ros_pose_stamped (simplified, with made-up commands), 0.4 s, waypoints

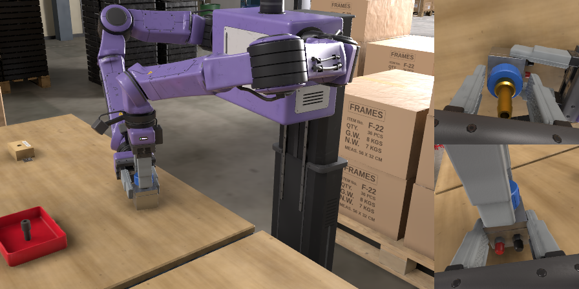R 450 61 31, 19 95 -26, 98 -20 0, 50. L 454 76 70, -1 0 -100, -27 -96 0, 55. Base. Camera 823 985 520, -49 -79 -36, -85 53 0
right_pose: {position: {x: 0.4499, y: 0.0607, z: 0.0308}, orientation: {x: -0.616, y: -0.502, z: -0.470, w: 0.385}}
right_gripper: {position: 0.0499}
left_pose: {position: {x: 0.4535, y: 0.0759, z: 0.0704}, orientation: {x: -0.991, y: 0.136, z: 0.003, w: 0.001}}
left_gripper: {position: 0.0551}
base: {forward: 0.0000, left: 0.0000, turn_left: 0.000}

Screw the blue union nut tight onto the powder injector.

right_pose: {position: {x: 0.4496, y: 0.0606, z: 0.0319}, orientation: {x: -0.615, y: -0.501, z: -0.471, w: 0.386}}
right_gripper: {position: 0.0398}
left_pose: {position: {x: 0.4538, y: 0.0762, z: 0.0710}, orientation: {x: -0.932, y: -0.361, z: 0.001, w: 0.003}}
